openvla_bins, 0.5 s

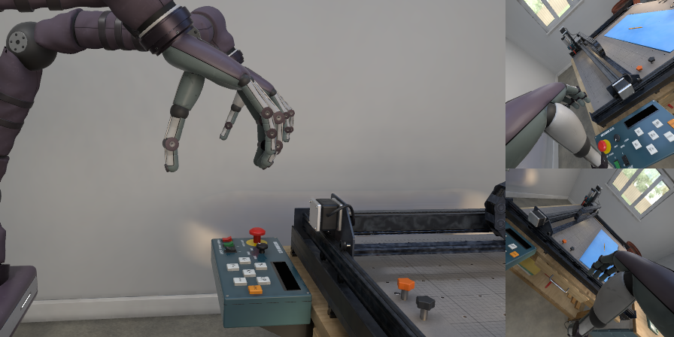R -44 -12 632, 2 99 16, 97 -6 25, 95, tips 15 -13 139, 21 97 141, 4 97 141, -13 98 136, -27 98 121. L 4 -71 1098, -3 98 19, -99 0 -15, 114, tips 15 24 137, 21 -109 141, 4 -109 140, -13 -110 136, -28 -111 118. Camera 1156, 3 -98 -19

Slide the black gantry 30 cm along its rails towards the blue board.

152 123 207 110 72 89 172 128 130 128 128 125 128 128 126 128 128 126 128 128 128 128 124 123 153 128 128 128 255 128 128 128 128 128 128 128 128 128 128 128 128 128 128 128
